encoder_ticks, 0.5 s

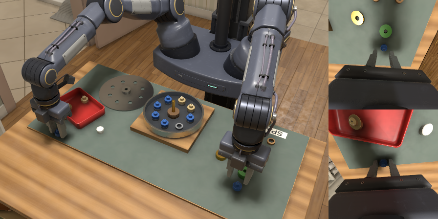R joints 0 66 -2 31 -19 83 2, 682 -238 29, 0 0 -100, 1 100 0, 31. L joints -9 48 -30 59 2 73 -14, 603 307 71, 0 0 -100, 3 100 0, 35. Torso joints 498. Base. Camera 1171 414 822, -63 -36 -69, -49 87 -1
2047,2802,2030,2399,1834,2993,2074,31,1951,2595,1708,2721,2073,2874,1890,35,498,0,0,2048

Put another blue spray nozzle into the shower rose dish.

2039,2791,2030,2389,1835,3016,2071,0,1951,2595,1708,2722,2073,2874,1890,35,498,0,0,2048
